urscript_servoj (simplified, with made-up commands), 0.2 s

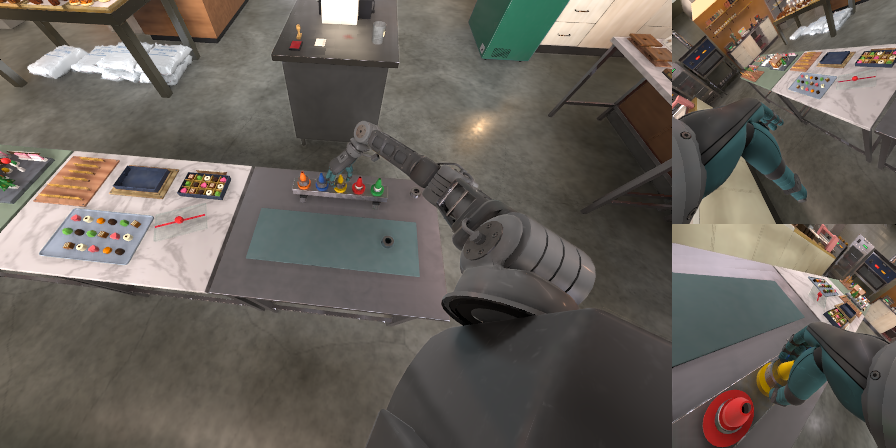R joints 14 51 -2 57 88 -74 -84, 475 -576 86, 0 -1 -100, 63 78 -1, 48, tips 15 15 124, 24 78 126, 6 78 126, -10 40 66. L joints 50 50 -26 114 51 -98 35, 553 292 437, 0 0 -100, -100 0 0, 96, tips 15 12 123, 21 -106 124, 4 -106 125, -13 -107 122. Torso joints 498. Base. Head -60 62. Camera 192 -56 819, 24 -41 -88, -86 -50 0
right: servoj([0.2416, 0.8955, -0.0370, 0.9897, 1.5304, -1.2946, -1.4628])
right: rq_move(127)
right: set_thumb([0.015, 0.015, 0.124])
right: set_index([0.024, 0.078, 0.126])
right: set_middle([0.006, 0.078, 0.126])
right: set_ring([-0.010, 0.040, 0.066])
left: servoj([0.8700, 0.8707, -0.4498, 1.9863, 0.8873, -1.7115, 0.6073])
left: rq_move(0)
left: set_thumb([0.015, 0.012, 0.123])
left: set_index([0.021, -0.106, 0.124])
left: set_middle([0.004, -0.106, 0.125])
left: set_ring([-0.013, -0.107, 0.122])
set_torso([0.498])
set_base([0.000, 0.000, 0.0000])
set_head([-1.0424, 1.0798])

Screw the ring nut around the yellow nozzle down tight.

right: servoj([0.5094, 0.8467, -0.1733, 0.7157, 1.4569, -1.5389, -1.8610])
right: rq_move(126)
left: servoj([0.8689, 0.8714, -0.4488, 1.9864, 0.8884, -1.7107, 0.6072])
set_base([0.000, 0.000, 0.0003])
set_head([-1.0411, 1.0795])
